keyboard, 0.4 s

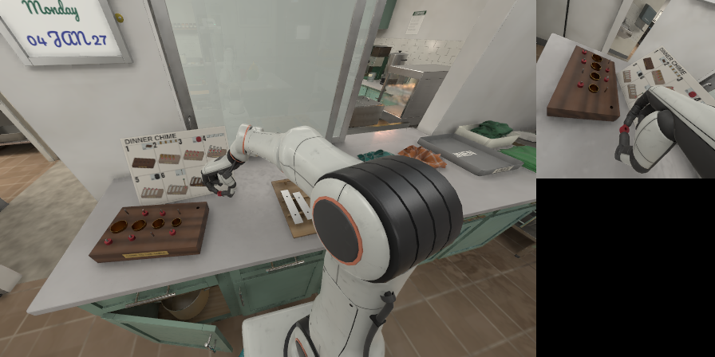R -190 503 512, -2 100 0, -92 -2 39, 5, tips 24 47 154, 26 82 157, 9 63 93, -14 59 83, -31 58 75. Base. Camera 1563, 0 64 77, 100 0 0

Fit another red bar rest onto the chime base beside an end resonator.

> a88 f13 s15 q1 x4
